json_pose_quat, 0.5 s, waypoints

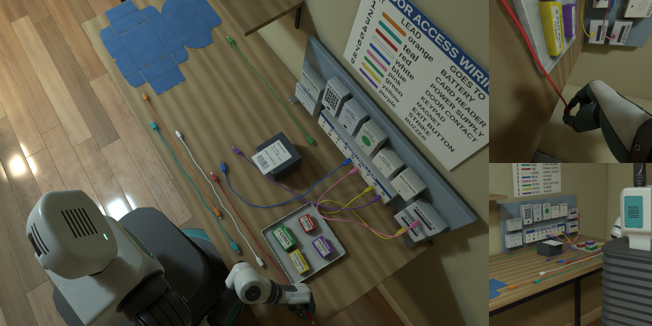R 277 -424 54, -18 -77 -61, 97 -23 1, 0, tips 15 36 124, 16 59 126, 6 44 63, -10 42 56, -22 41 51. Base. Camera 203 -315 1216, 22 29 -93, 72 -69 -5
{"arm": {"position": [0.277, -0.424, 0.054], "rotation": [0.274, 0.707, 0.555, -0.343], "gripper": 0.000, "thumb": [0.015, 0.036, 0.124], "index": [0.016, 0.059, 0.126], "middle": [0.006, 0.044, 0.063], "ring": [-0.010, 0.042, 0.056], "little": [-0.022, 0.041, 0.051]}, "base": [0.000, 0.000, 0.000]}

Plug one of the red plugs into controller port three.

{"arm": {"position": [0.359, -0.425, 0.147], "rotation": [0.320, 0.660, 0.594, -0.330], "thumb": [0.016, 0.045, 0.122], "index": [0.018, 0.050, 0.123], "middle": [0.006, 0.045, 0.063], "little": [-0.021, 0.041, 0.051]}}
